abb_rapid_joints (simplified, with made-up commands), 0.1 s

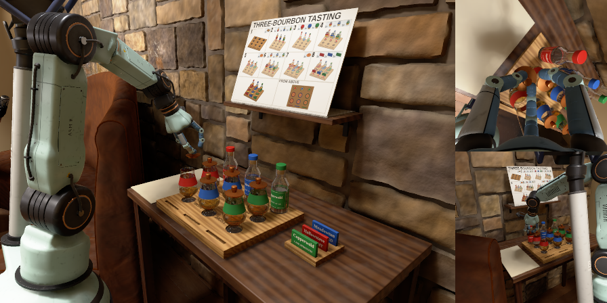R joints -28 -8 115 -33 46 121, 419 125 179, 45 -11 -89, 20 -95 23, 20, tips 0 -16 147, 20 12 146, -13 8 147. Torso joints 157. Base. Camera -148 -772 486, 60 75 -29, 78 -63 -1
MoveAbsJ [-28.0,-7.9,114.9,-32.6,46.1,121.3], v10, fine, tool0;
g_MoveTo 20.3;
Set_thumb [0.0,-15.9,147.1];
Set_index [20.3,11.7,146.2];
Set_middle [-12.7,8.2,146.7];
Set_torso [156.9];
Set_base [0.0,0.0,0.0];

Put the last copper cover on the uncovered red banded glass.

MoveAbsJ [-25.3,-15.2,121.4,-30.6,46.1,117.4], v300, fine, tool0;
g_MoveTo 5.5;
Set_thumb [0.0,-12.0,146.1];
Set_index [20.2,11.7,146.2];
Set_middle [-8.1,2.4,144.0];
